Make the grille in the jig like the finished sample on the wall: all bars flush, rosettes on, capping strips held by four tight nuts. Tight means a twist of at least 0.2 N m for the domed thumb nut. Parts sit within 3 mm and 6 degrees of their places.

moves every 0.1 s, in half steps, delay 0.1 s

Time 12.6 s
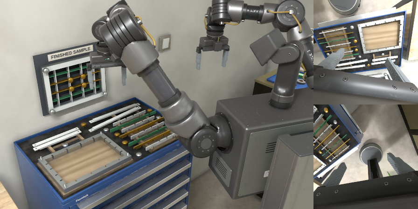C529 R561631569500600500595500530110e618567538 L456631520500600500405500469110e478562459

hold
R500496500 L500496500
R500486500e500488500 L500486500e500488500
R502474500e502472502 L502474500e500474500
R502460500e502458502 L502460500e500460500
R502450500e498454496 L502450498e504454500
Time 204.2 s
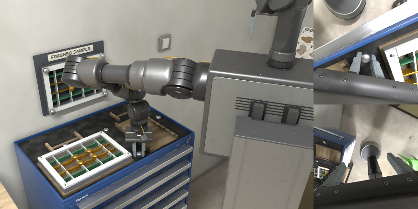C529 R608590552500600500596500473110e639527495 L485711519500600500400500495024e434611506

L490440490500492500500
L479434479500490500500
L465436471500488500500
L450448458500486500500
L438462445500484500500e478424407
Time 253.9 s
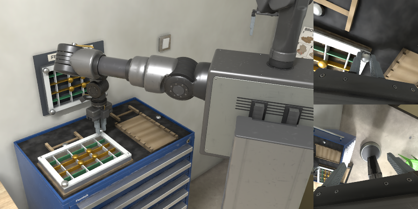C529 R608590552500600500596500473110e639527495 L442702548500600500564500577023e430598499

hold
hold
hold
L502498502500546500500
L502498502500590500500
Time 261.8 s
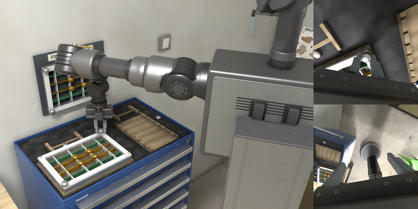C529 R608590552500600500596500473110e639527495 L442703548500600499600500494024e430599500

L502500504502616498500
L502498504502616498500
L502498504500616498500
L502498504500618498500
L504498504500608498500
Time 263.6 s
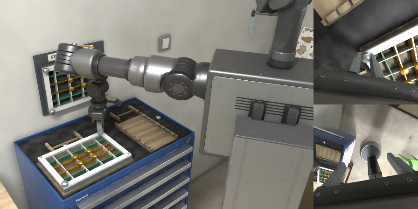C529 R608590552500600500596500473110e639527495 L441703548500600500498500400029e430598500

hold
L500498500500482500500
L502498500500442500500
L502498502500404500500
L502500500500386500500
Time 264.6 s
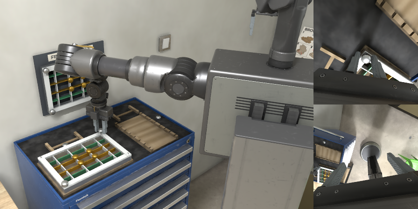C529 R608590552500600500596500473110e639527495 L442703549501600499594499466031e430599500

L502500500500384500500
L500500498500384500500
L500498498500382500500
L500500498500382502500
L500500500500384502500
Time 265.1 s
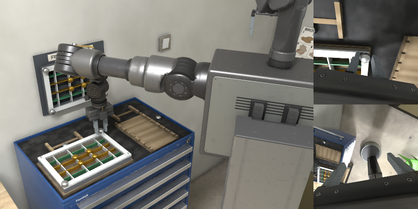C529 R608590552500600500596500473110e639527495 L442703549501600500580500561031e430598500

L500500500500384500500
L500498500500384500500
L500498500500384500500
L500500500500382500500
L500500500500384500500
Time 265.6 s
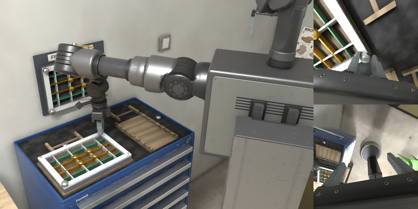C529 R608590552500600500596500473110e639527495 L442703549500600500493500600031e430598500

L500500500500384500500
L502498500500382502500
L500500500500382502500
L500500500500384500500
L500500498500384500500
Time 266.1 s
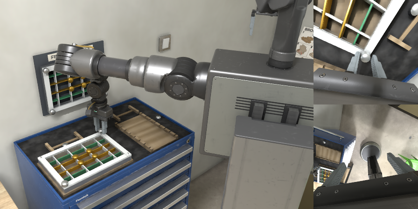C529 R608590552500600500596500473110e639527495 L442703549500600500412500548031e430599500

L502498500500400500500
L502498500500440500500
hold
hold
hold
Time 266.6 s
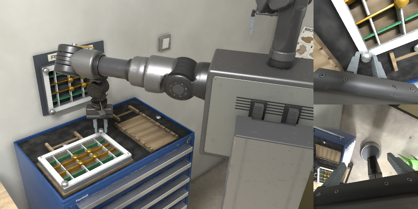C529 R608590552500600500596500473110e639527495 L442703549500600500400500494031e430599500

L500500500500500500469
hold
hold
hold
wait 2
L500500498500516500500
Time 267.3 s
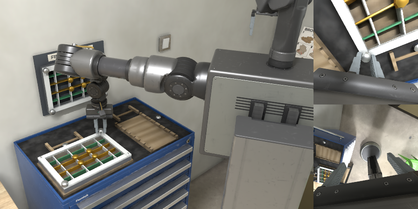C529 R608590552500600500596500473110e639527495 L442703549500600500400500494024e430599500

L500500498500558500500
L500500498500596500500
L500500500500614500500
L500500500500616500500
L500500500500616500500
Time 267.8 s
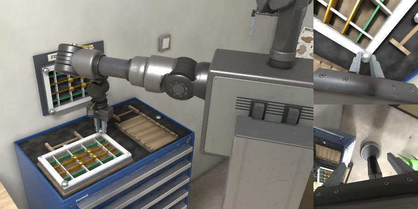C529 R608590552500600500596500473110e639527495 L442703549500600500411500546024e430598500

L498500500500616500500
L498500500500618500500
L498500500500618500500
L498498502500618500500
L498498502500616500500
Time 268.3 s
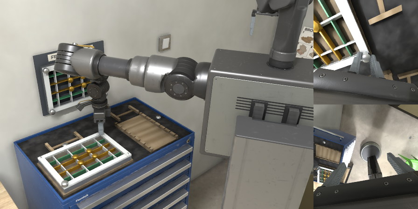C529 R608590552500600500596500473110e639527495 L442703548500600500500500600024e430598500

L498498502500616500500
L498498504500616500500
L498498504500616500500
L498498504500616500500
L498498504500618500500
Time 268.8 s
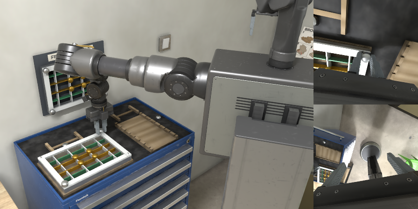C529 R608590552500600500596500473110e639527495 L442703548501600499578500563024e430598500

L498498506502618500500
L500498506502618500500
L500498506502616500500
L500498506502616498500
L502498506500614498500
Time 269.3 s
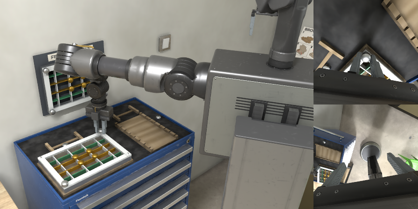C529 R608590552500600500596500473110e639527495 L442703548500600499595500468024e430598500

L502498506500616498500
L502498504500618498500
L504498504502618498500
L504498504502600498500
L504498504500560498500
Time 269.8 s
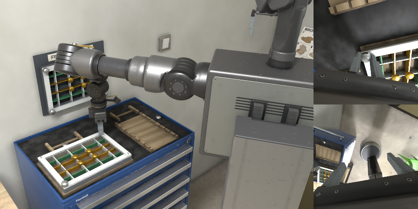C529 R608590552500600500596500473110e639527495 L441703548500600499526499403024e430598500

L504498502500522500500
hold
hold
L504498502500498498510
L504498502500498498507
hold
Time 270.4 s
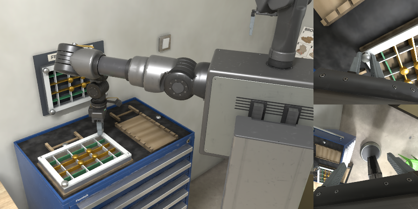C529 R608590552500600500596500473110e639527495 L441703548500600499499499400024e430598500

hold
L500500500500496500500
L500500500500464500500
L500500500500422500500
L502498500500394502500
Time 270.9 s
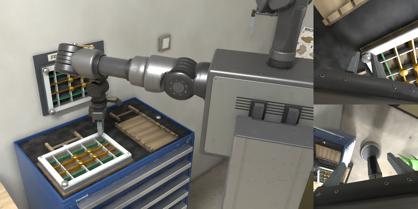C529 R608590552500600500596500473110e639527495 L442703549500600499507499400031e430598500

L502498498500386502500
L502500498500384500500
L500500498500384500500
L500500500500384500500
L500498500500384502500
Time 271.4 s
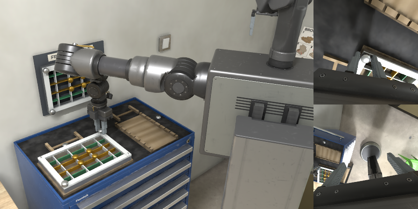C529 R608590552500600500596500473110e639527495 L442703549500600499585499447031e430598500

L500500500500384502500
L500500500500384500500
L500500500500384500500
L500498500500384500500
L502498500500384502500
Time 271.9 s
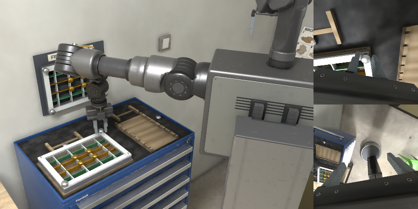C529 R608590552500600500596500473110e639527495 L442703549501600499591500542031e430598500

L500500498500384502500
L500500500500384500500
L500500500500384500500
L500498500500384500500
L502500500500384500500
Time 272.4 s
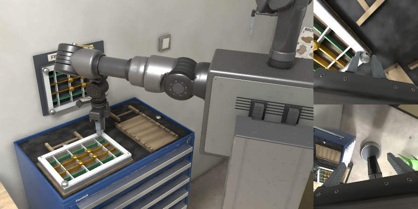C529 R608590552500600500596500473110e639527495 L442703549501600500514500599031e430598500

L500498500500384500500
L502500500500384500500
L500500498500384502500
L500500498500384502500
L500498500500386500500
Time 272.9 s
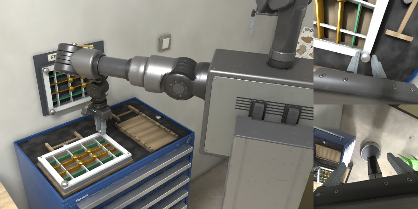C529 R608590552500600500596500473110e639527495 L442703549500600500424500565031e430598500

L500498500500388500500
L500500500500420500500
L500500500500462500500
L502500500500492500500
hold
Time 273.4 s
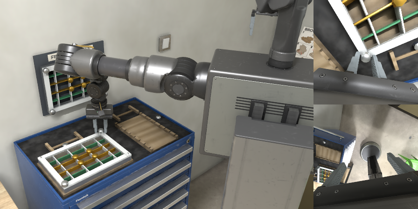C529 R608590552500600500596500473110e639527495 L442703549500600500400500496031e430598500

hold
L500498500500500500469
hold
hold
hold
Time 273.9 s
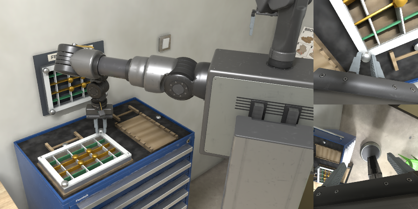C529 R608590552500600500596500473110e639527495 L442703549500600500400500496024e430599500

L500500500500518500500
L500500500500558500500
L500500500500594500500
L500500500500612500500
L500500500500616500500
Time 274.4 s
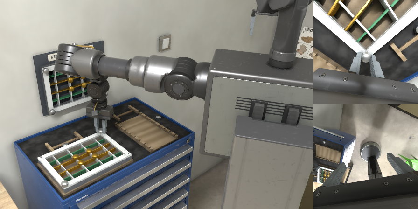C529 R608590552500600500596500473110e639527495 L442703549500600500407500538024e430599500

L500500500500618498500
L498500500500618498500
L498500500500618500500
L498500502500616500500
L498500502500616500500
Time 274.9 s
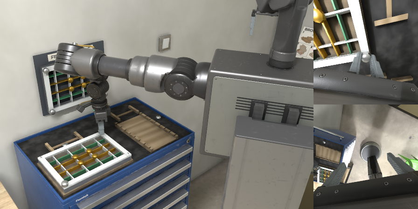C529 R608590552500600500596500473110e639527495 L442703548501600500482500598024e430598500

L498500502500616500500
L498498502500614500500
L498498504500616500500
L498498504502616500500
L498498504502616500500
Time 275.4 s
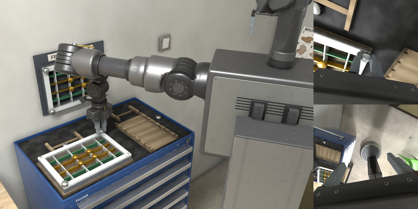C529 R608590552500600500596500473110e639527495 L442703548501600499572500569024e430598500

L498498504502614500500
L500498506502616500500
L500498506502616500500
L500498506502616498500
L500498506500616498500
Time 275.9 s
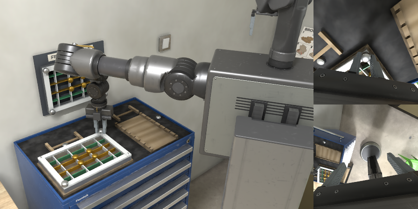C529 R608590552500600500596500473110e639527495 L442703548500600499599500487024e430598500

L502498504500616498500
L502498504500618498500
L502498504500616498500
L502498504500618498500
L504498504500602498500
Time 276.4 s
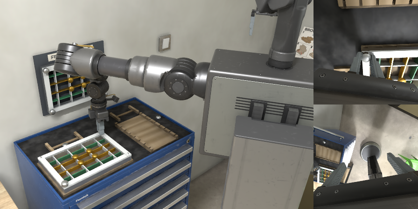C529 R608590552500600500596500473110e639527495 L441703548500600499535499406024e430598500

L504498502500560498500
L504498502
hold
L504498502500500500500
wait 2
L504498502500498500510
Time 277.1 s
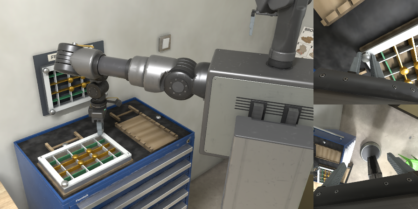C529 R608590552500600500596500473110e639527495 L441703548500600499498499400024e430598500

L504498502500498500507
hold
L500500500500500500500
L500500500500498500500
L500500498500464500500
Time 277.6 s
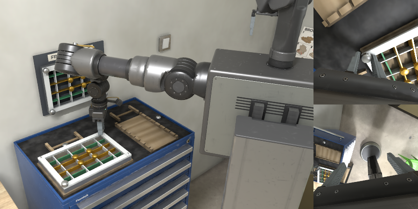C529 R608590552500600500596500473110e639527495 L442703549500600499499499400031e430598500

L500500500500422500500
L500498500500394500500
L502498500500386500500
L502500498500386500500
L500500498500386500500
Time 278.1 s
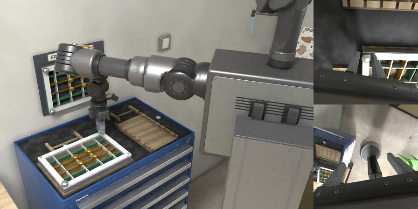C529 R608590552500600500596500473110e639527495 L442703549500600499550499413031e430598500

L500500498500384502500
L500498500500384502500
L502500500500386500500
L500500500500384500500
L500500500500384500500
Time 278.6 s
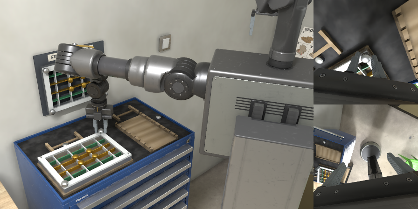C529 R608590552500600500596500473110e639527495 L442703549500600499600500502031e430598500

L500498500500384502500
L500498500500386502500
L502500500500386500500
L502500500500386500500
L500500500500384500500
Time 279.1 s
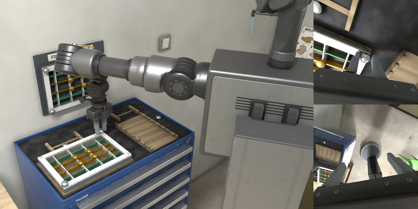C529 R608590552500600500596500473110e639527495 L442703549500600500554500584031e430598500

L500498498500384502500
L500498498500386500500
L500498500500386500500
L500500500500384500500
L500500500500386500500
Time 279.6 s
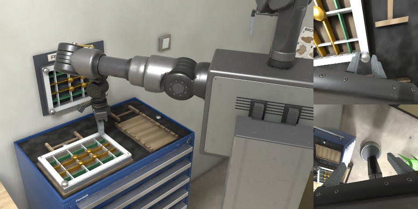C529 R608590552500600500596500473110e639527495 L442702549501600500468500595031e430598500

L500500500500386500500
L500500500500384500500
L502500498500388500500
L502500498500420500500
L500498500500462500500
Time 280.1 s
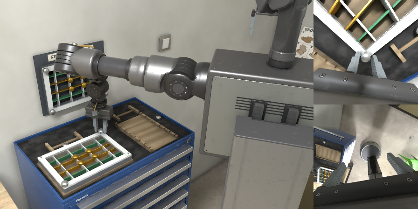C529 R608590552500600500596500473110e639527495 L442703549500600500401500517031e430598500

hold
hold
hold
L500500498500500500469
hold
hold
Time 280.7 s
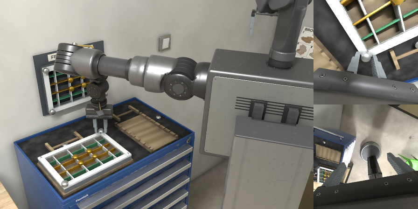C529 R608590552500600500596500473110e639527495 L442703549500600500400500500031e430598500

hold
hold
hold
L500498500500516502500
L500498500500558500500
L500498500500596500500
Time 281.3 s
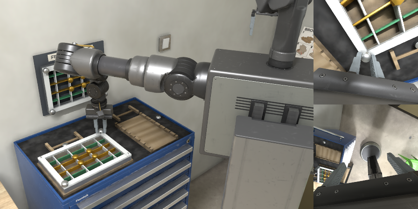C529 R608590552500600500596500473110e639527495 L442703549500600500400500503024e430598500

L500498500500612500500
L500498500500614500500
L500498500500616500500
L500498500500616500500
L498498502500616500500
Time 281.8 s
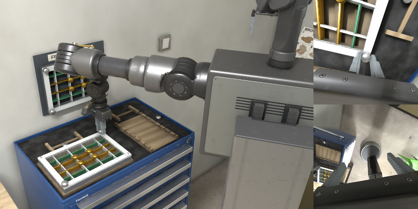C529 R608590552500600500596500473110e639527495 L442703549500600500440500580024e430598500

L498498502500614500500
L498498502500614500500
L498498502500616500500
L498498502500616500500
L498498504500616500500
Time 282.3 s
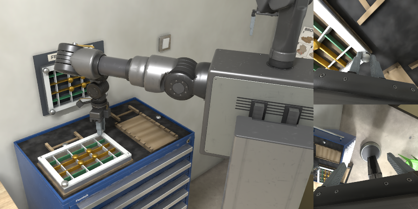C529 R608590552500600500596500473110e639527495 L442703548501600500533500594024e430598500

L498498504500616500500
L498498504502616500500
L500498504502614500500
L500498504502614500500
L500498504502614498500
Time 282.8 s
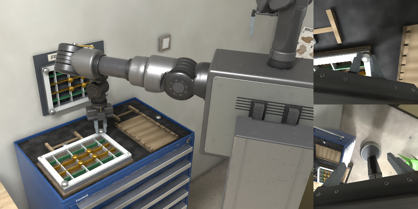C529 R608590552500600500596500473110e639527495 L442703548500600499597500524024e430598500

L500498504500614498500
L500498504500616498500
L502498504500616500500
L502498504502614498500
L502498504502616498500
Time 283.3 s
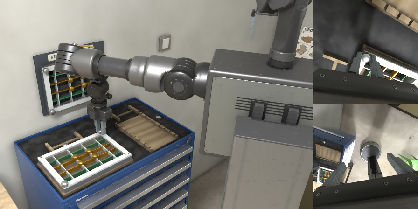C529 R608590552500600500596500473110e639527495 L442703548500600499580500440024e430598500

L502498504500614498500
L502498502500598500500
L502498502500558500500
hold
L502498502500504500500
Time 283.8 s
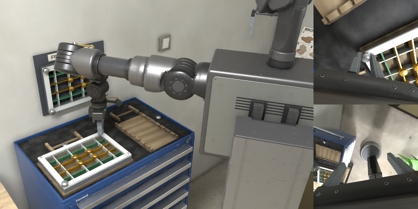C529 R608590552500600500596500473110e639527495 L441703548500600500500500400024e430598500

hold
hold
L502498502500498500510
L502498502500498500507
hold
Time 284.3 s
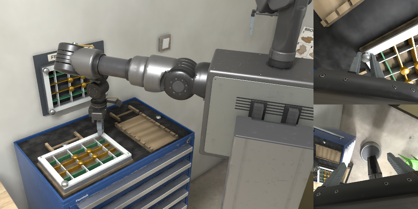C529 R608590552500600500596500473110e639527495 L441703548500600500497500400025e430598500

hold
L502500500500498500500
L500500498500464500500
L500500498500420500500
L500498500500390500500
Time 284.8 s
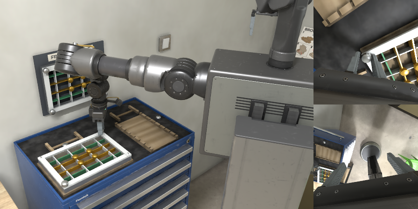C529 R608590552500600500596500473110e639527495 L442703549500600500500500400031e430598500

L502498500500382500500
L502500500500380500500
L500500500500380500500
L500500500500380500500
L500498500500382502500
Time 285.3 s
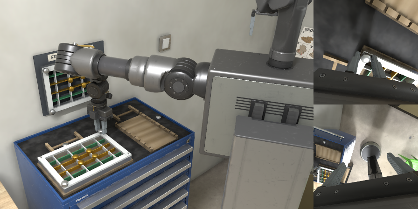C529 R608590552500600500596500473110e639527495 L442703549500600499586499449031e430598500

L502498498500382502500
L502500498500380500500
L500500498500380500500
L500500500500382500500
L500498500500380502500
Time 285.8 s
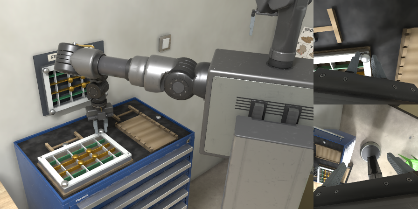C529 R608590552500600500596500473110e639527495 L442703549501600500593500537031e430598500

L500500500500380502500
L500500500500382500500
L500500500500380500500
L500498500500380500500
L502498500500382500500
